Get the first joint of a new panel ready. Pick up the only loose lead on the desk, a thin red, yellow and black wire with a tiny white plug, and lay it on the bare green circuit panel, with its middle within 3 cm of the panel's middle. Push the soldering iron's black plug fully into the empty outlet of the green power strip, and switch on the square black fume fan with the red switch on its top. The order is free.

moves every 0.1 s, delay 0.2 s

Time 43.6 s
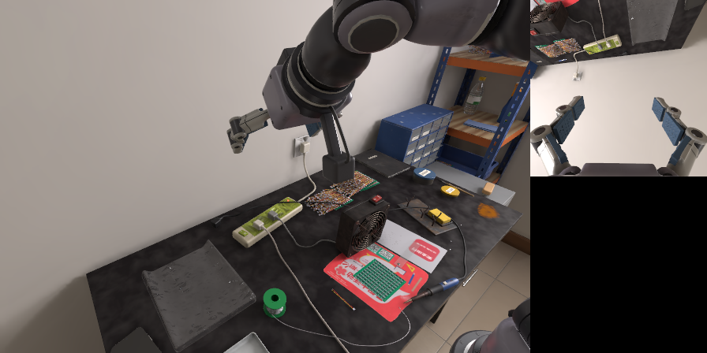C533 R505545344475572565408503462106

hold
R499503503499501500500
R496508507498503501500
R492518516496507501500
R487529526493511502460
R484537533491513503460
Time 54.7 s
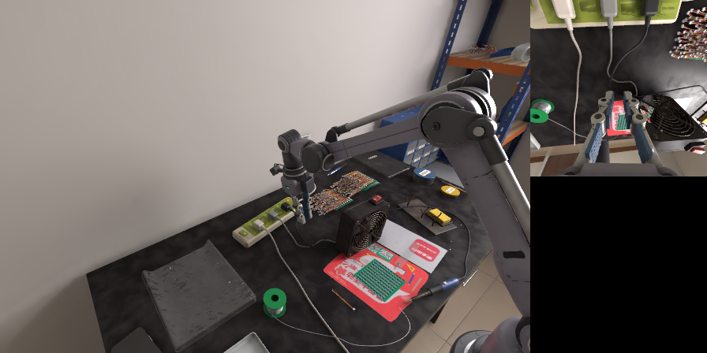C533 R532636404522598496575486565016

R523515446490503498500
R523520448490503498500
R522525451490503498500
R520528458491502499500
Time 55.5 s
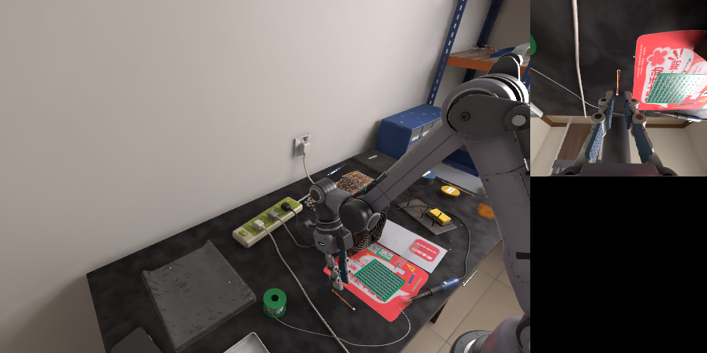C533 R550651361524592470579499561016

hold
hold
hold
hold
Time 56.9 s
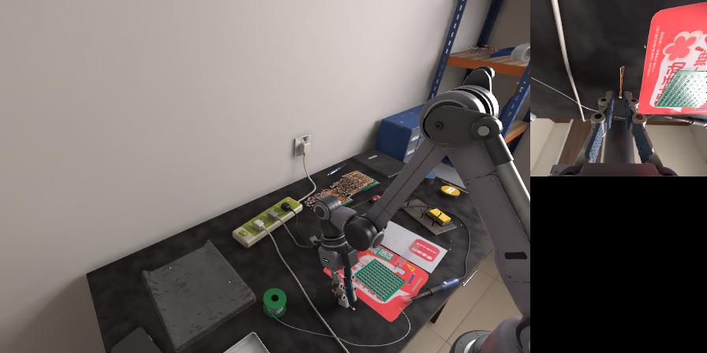C533 R553658357524591467580501559016

R500506499
R500500500
hold
hold
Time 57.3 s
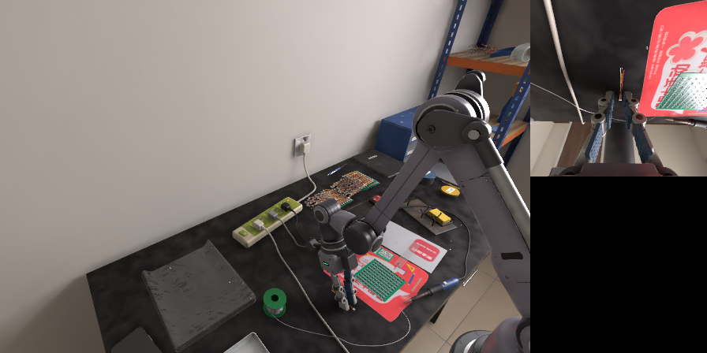C533 R553660356525591467580500560016

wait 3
R499500500
R498501499
R496501499
R494501500
R493501501
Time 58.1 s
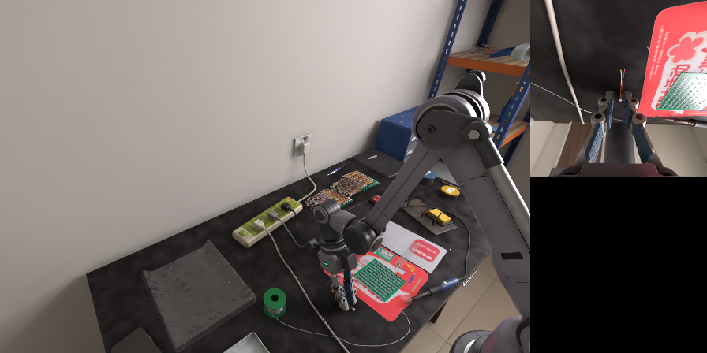C533 R553660356525591467580500559016

R493501501
R493501501
R493501501
R493501501
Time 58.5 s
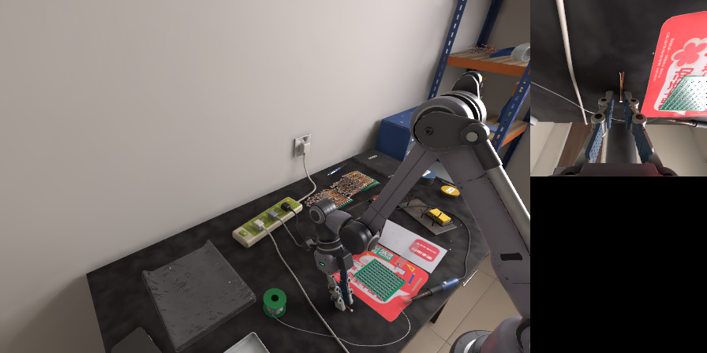C533 R551660356525591466580500560016

R492501501
R492501501
R493501501
R494501501
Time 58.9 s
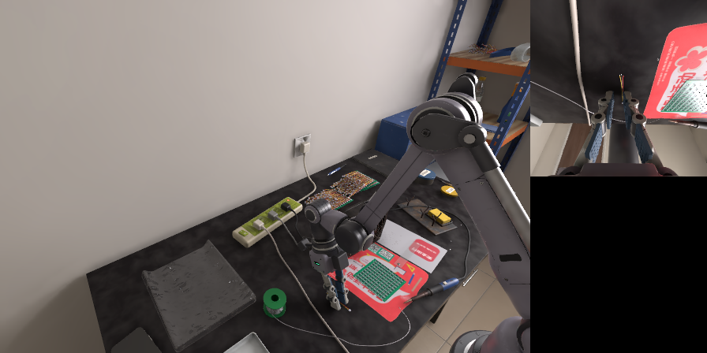C533 R548660357525591466580500559016

R496501501
hold
R499501500
hold
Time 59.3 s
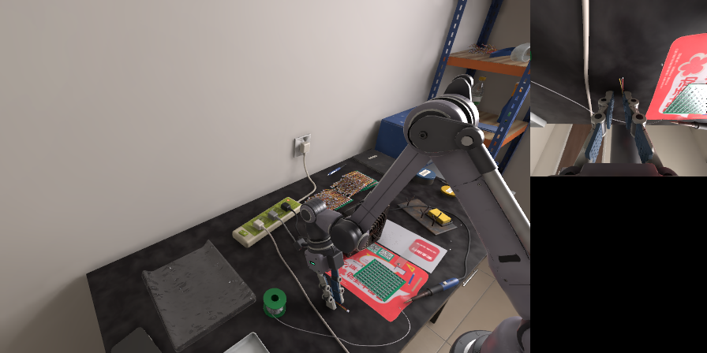C533 R545660357525591466580500560016

hold
hold
hold
R502501500500499501500
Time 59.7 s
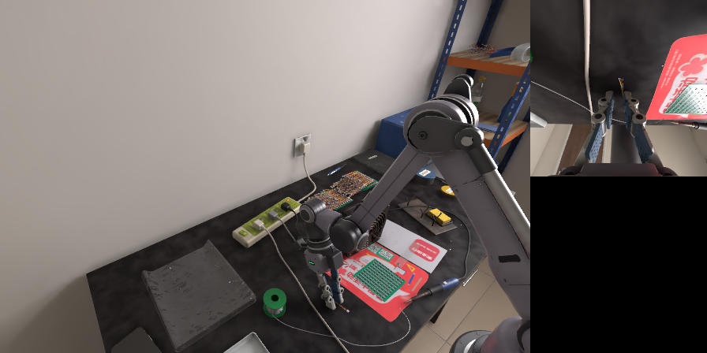C533 R545660357525591467580500560016

R504501500500496501500
R507501499500494500500
R509501499500493500500
R510501500500492500500
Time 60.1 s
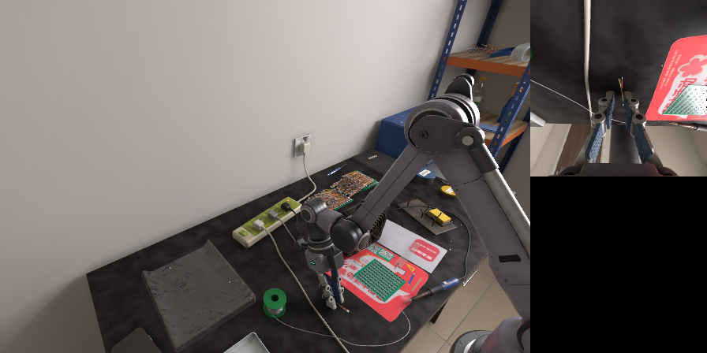C533 R545660357525591467580500561016

R509501501500493500500
R507501502
R505501504
R504501506
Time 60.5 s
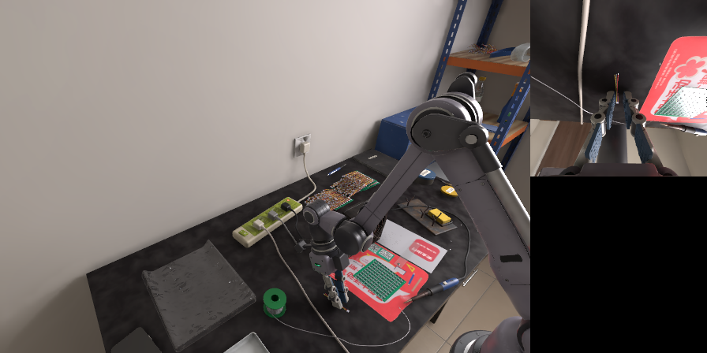C533 R549660357528591470572501569015

R503501507
R502501507
R502501507
R502501508501499500500
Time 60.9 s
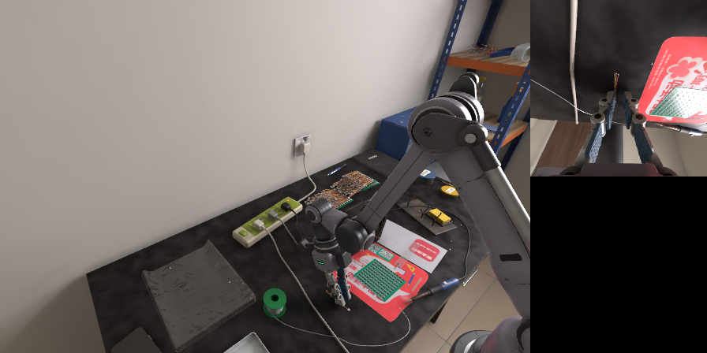C533 R551660359528591470571501570015

R502501507
R502501506
R502501505
hold
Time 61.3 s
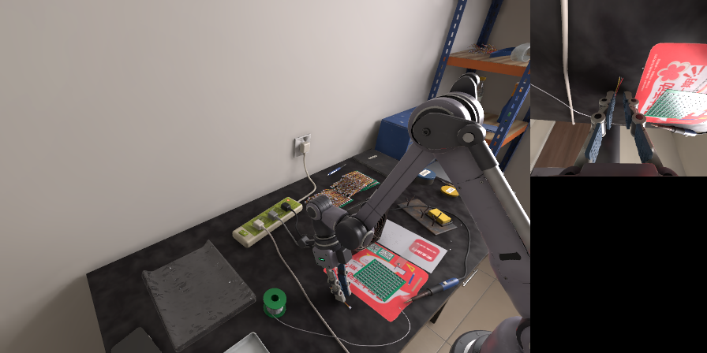C533 R551660362529591471571500571015

hold
hold
hold
hold
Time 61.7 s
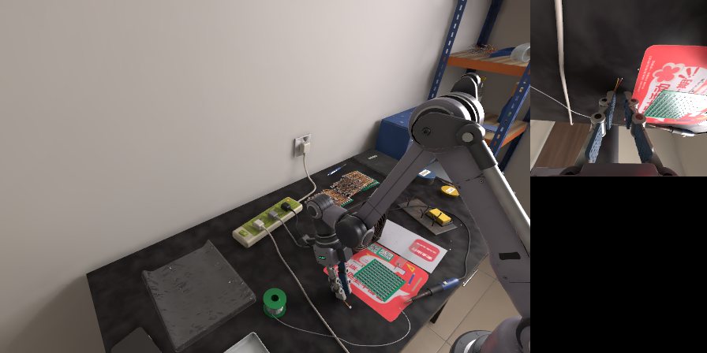C533 R552660363529591471571500571015

R500501498500503500500
R500501495500506500500
R500501491500509500500
R500501489500511500500
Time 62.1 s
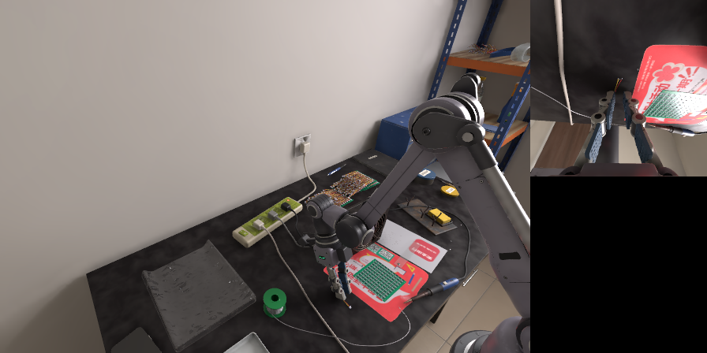C533 R552660363528591470572500570015

R500501489499512500500
R500501490499511500500
R499501493499508500500
R496501496499505500500
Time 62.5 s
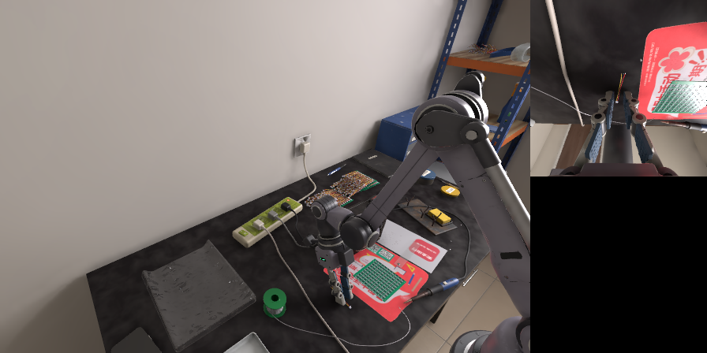C533 R552660359524591467581500558016

R494501499500503500500
R492501501
R492501502
R492501503
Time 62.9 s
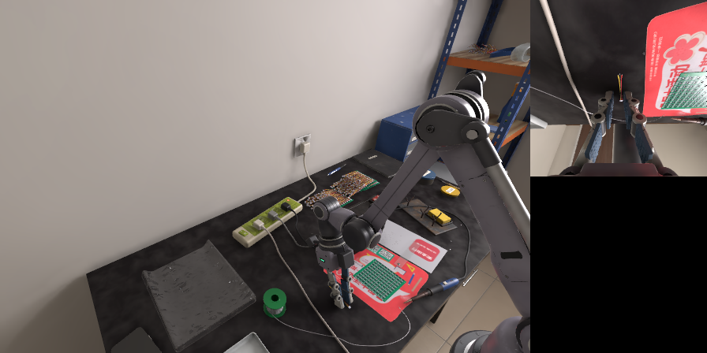C533 R550660357521591464586500551016

R492501503
R492501503
R492501503
R492501503
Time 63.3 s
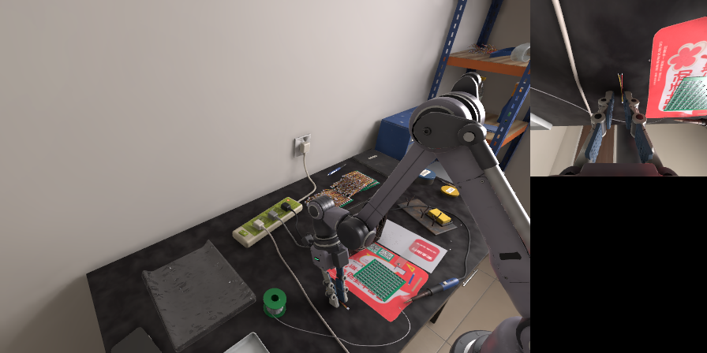C533 R547660358521591464586500550016

R493501502
R495501502
R497501501
hold
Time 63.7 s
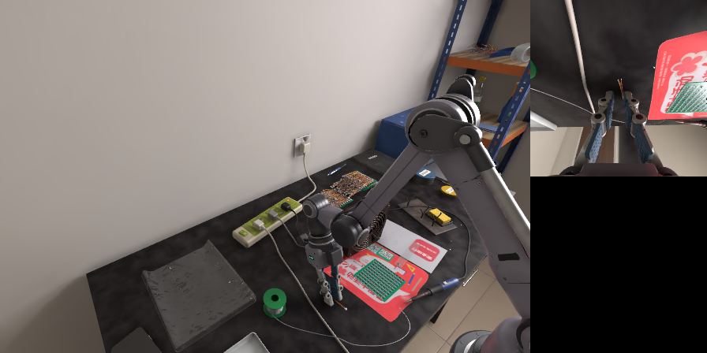C533 R544660359521591464586500550016

hold
hold
hold
hold
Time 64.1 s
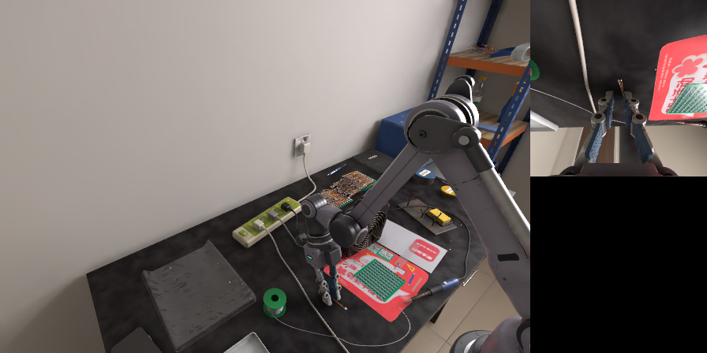C533 R544660359521591464586500550016

R502500499500497500500
R505500498500494500500
R510499495500491500500
R512498493500490500500
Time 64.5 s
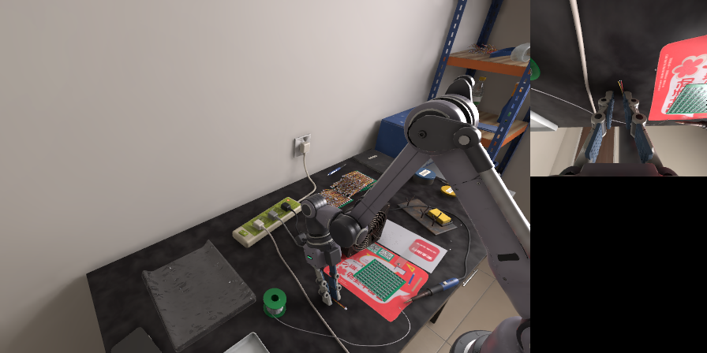C533 R544660359521591465586500552016

R512499491500491500500
R512500490499493500500
R511500490499496499500
R508500491500498499500
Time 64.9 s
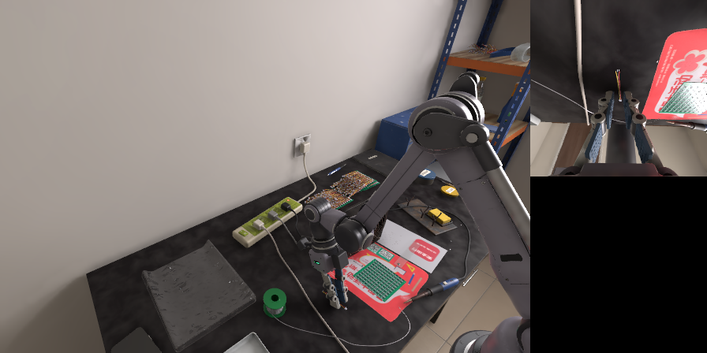C533 R548660357526591468578500563016

R505501494
R503501497
hold
hold
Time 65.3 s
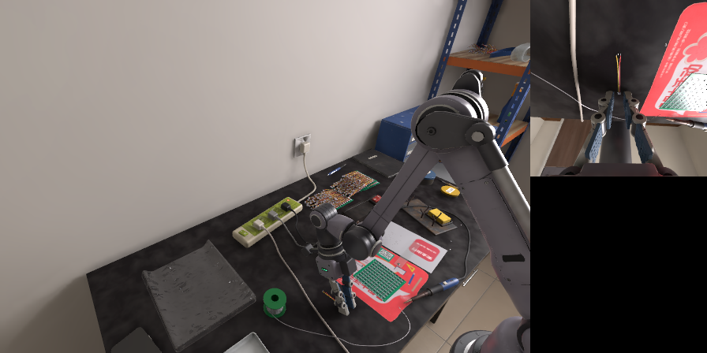C533 R552660353528591469575500566016

hold
R500501500
R500502500
hold
R500502500500500500492
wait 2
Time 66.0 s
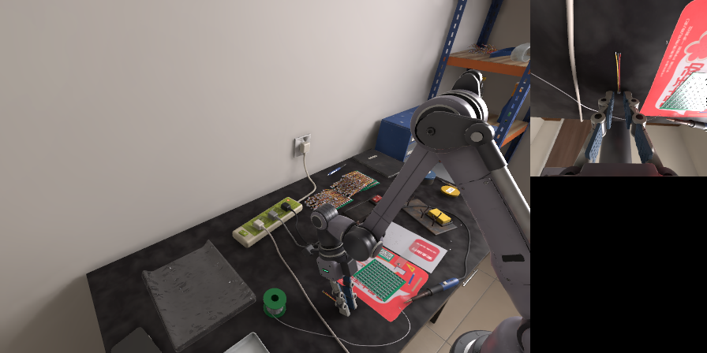C533 R552660353528591469575500566016

R500501500500500500497
hold
hold
hold
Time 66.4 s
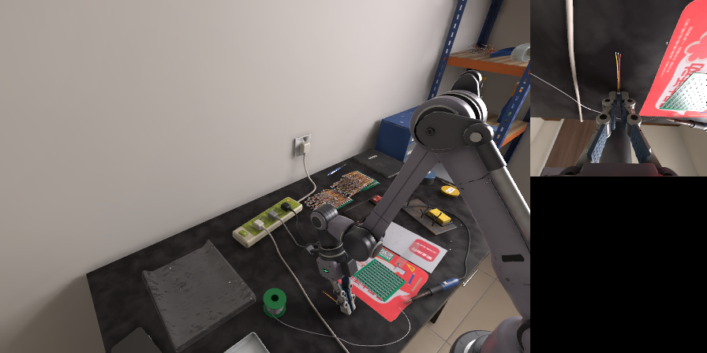C533 R552660353528591469575500566005

hold
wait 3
R500500500500500500510
R500499500
hold
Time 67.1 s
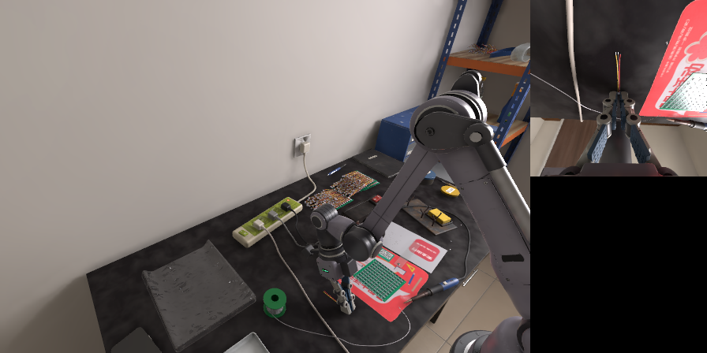C533 R552660353528591469575500566003

R500499499
hold
hold
hold
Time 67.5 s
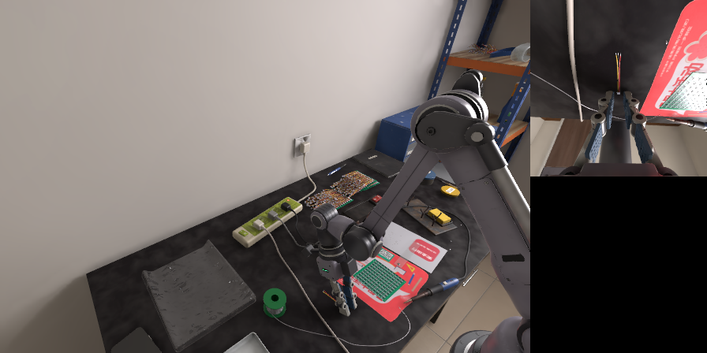C533 R552660353528591469575500566016

hold
R500502501
R500503501
R500502500500501500500
R500502500500501500492
hold
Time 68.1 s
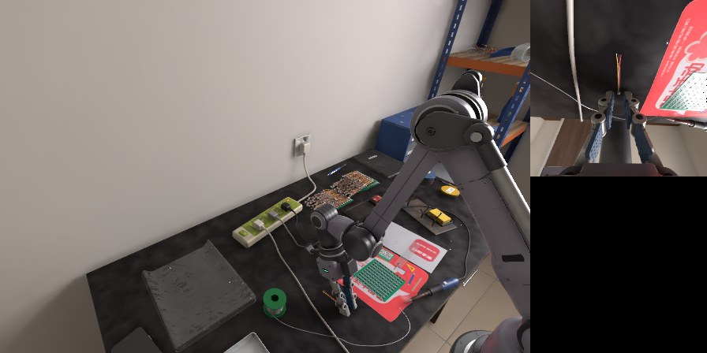C533 R552660353528591468575500566016

hold
R500501500500500500497
hold
hold
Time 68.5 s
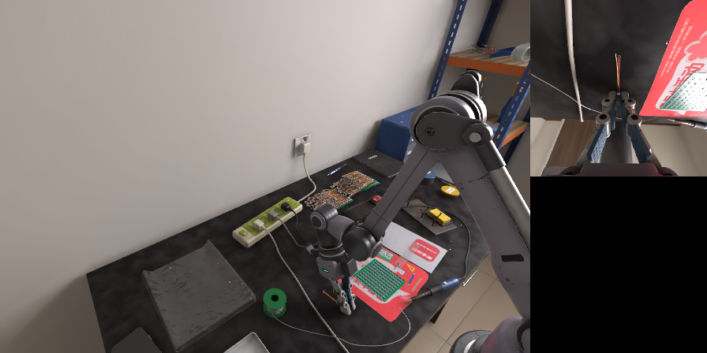C533 R552660353528591468576500565006

R500501500500500500507
hold
hold
hold
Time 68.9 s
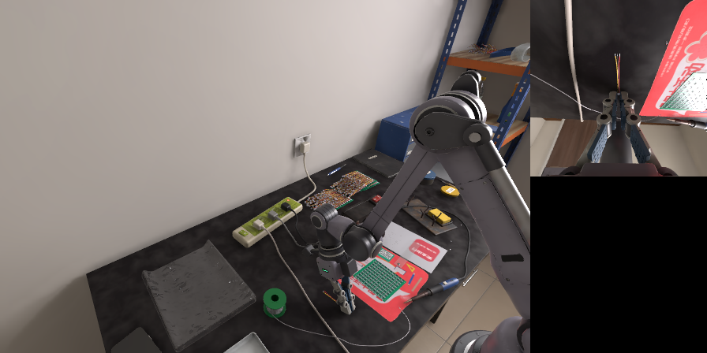C533 R552660353528591468576500565004

hold
R500498500
R502495500
R507489503500501501490
R513484507500502501504
